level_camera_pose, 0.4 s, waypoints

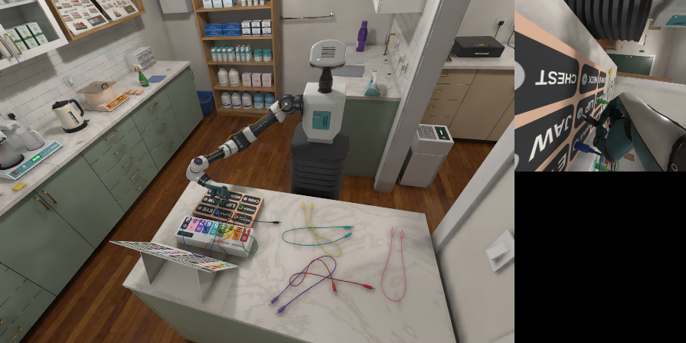R -263 954 801, 20 60 -77, 97 0 25, 0, tips 17 38 106, 19 53 109, 7 45 63, -10 43 56, -22 42 51. Base. Camera 1898, -6 68 73, 100 9 0
R434739450520560423597500525000t500500500i500500500m500500500r500500500l500500500 B500500500

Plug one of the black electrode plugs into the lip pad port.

R435740450520560422597500525000t501507497i501494497l501499500
